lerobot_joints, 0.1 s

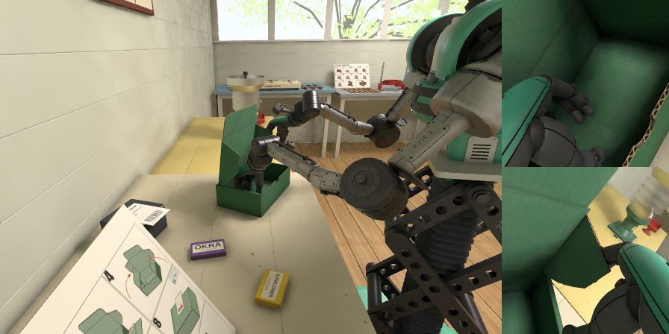R joints 24 11 -38 109 -25 -100 75, 504 -117 141, 25 -3 -97, 71 -68 20, 63, tips 15 8 124, 24 86 125, 6 85 125, -10 40 66, -21 39 60. L joints 38 21 -48 82 37 -59 3, 528 37 19, -5 3 -100, -79 61 6, 38, tips 15 -21 124, 24 -74 126, 6 -72 126, -10 -40 66, -22 -39 60. Torso joints 306. Base. Camera 252 805 470, 32 -86 -40, -94 -34 -1
{"right_j1.pos": 24.2, "right_j2.pos": 11.3, "right_j3.pos": -38.1, "right_j4.pos": 108.5, "right_j5.pos": -25.4, "right_j6.pos": -100.0, "right_j7.pos": 74.8, "right_grip.pos": 66, "right_thumb_x.pos": 15.0, "right_thumb_y.pos": 7.9, "right_thumb_z.pos": 124.4, "right_index_x.pos": 23.8, "right_index_y.pos": 86.4, "right_index_z.pos": 125.1, "right_middle_x.pos": 6.2, "right_middle_y.pos": 85.4, "right_middle_z.pos": 125.4, "right_ring_x.pos": -9.6, "right_ring_y.pos": 40.5, "right_ring_z.pos": 66.0, "right_little_x.pos": -21.1, "right_little_y.pos": 38.7, "right_little_z.pos": 59.7, "left_j1.pos": 37.9, "left_j2.pos": 20.6, "left_j3.pos": -48.0, "left_j4.pos": 81.8, "left_j5.pos": 37.0, "left_j6.pos": -59.2, "left_j7.pos": 2.7, "left_grip.pos": 39, "left_thumb_x.pos": 15.0, "left_thumb_y.pos": -20.8, "left_thumb_z.pos": 124.4, "left_index_x.pos": 24.1, "left_index_y.pos": -74.2, "left_index_z.pos": 125.7, "left_middle_x.pos": 6.2, "left_middle_y.pos": -72.5, "left_middle_z.pos": 125.5, "left_ring_x.pos": -9.6, "left_ring_y.pos": -40.5, "left_ring_z.pos": 66.2, "left_little_x.pos": -21.6, "left_little_y.pos": -39.1, "left_little_z.pos": 59.9, "t1.pos": 305.7, "forward.pos": 0.0, "left.pos": 0.0, "turn_left.pos": 0.0}

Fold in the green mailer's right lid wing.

{"right_j1.pos": 26.3, "right_j2.pos": 11.8, "right_j3.pos": -41.3, "right_j4.pos": 107.9, "right_j5.pos": -23.7, "right_j6.pos": -97.7, "right_j7.pos": 68.6, "right_grip.pos": 64, "right_thumb_x.pos": 15.1, "right_thumb_y.pos": 8.0, "right_thumb_z.pos": 124.4, "right_index_x.pos": 23.9, "right_index_y.pos": 84.9, "right_index_z.pos": 125.6, "right_middle_x.pos": 6.2, "right_middle_y.pos": 85.0, "right_middle_z.pos": 125.4, "right_ring_x.pos": -9.7, "right_ring_y.pos": 40.7, "right_ring_z.pos": 65.4, "right_little_x.pos": -20.9, "right_little_y.pos": 38.6, "right_little_z.pos": 59.7, "left_j1.pos": 38.3, "left_j2.pos": 19.5, "left_j3.pos": -48.8, "left_j4.pos": 78.6, "left_j5.pos": 36.9, "left_j6.pos": -59.5, "left_j7.pos": 2.0, "left_grip.pos": 48, "left_thumb_x.pos": 15.2, "left_thumb_y.pos": -20.6, "left_thumb_z.pos": 124.3, "left_index_x.pos": 25.0, "left_index_y.pos": -85.4, "left_index_z.pos": 126.7, "left_middle_x.pos": 6.9, "left_middle_y.pos": -78.9, "left_middle_z.pos": 127.5, "left_ring_x.pos": -10.1, "left_ring_y.pos": -40.5, "left_ring_z.pos": 66.2, "left_little_x.pos": -21.3, "left_little_y.pos": -39.1, "left_little_z.pos": 59.4, "t1.pos": 305.0, "forward.pos": 0.0, "left.pos": 0.0, "turn_left.pos": 0.0}
